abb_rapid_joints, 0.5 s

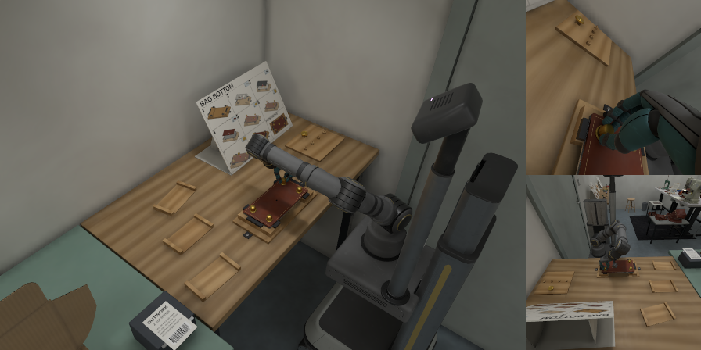R joints 107 -50 98 76 14 106 107, 428 101 59, 0 0 -100, -41 -91 0, 11, tips 11 28 105, 20 51 105, 5 52 106. Torso joints 342. Base. Camera -179 1008 1006, 46 -60 -65, -79 -62 1
MoveAbsJ [106.9,-49.8,97.9,76.3,14.0,105.9,106.8], vmax, fine, tool0;
g_MoveTo 10.6;
Set_thumb [10.8,28.1,104.7];
Set_index [20.4,51.0,105.2];
Set_middle [5.3,51.6,105.8];
Set_torso [342.1];
Set_base [0.0,0.0,0.0];

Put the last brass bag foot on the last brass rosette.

MoveAbsJ [107.1,-49.8,98.0,76.0,14.0,106.0,106.5], vmax, fine, tool0;
g_MoveTo 20.1;
Set_thumb [12.3,22.9,104.7];
Set_index [20.5,56.2,105.2];
Set_middle [5.1,55.5,105.7];
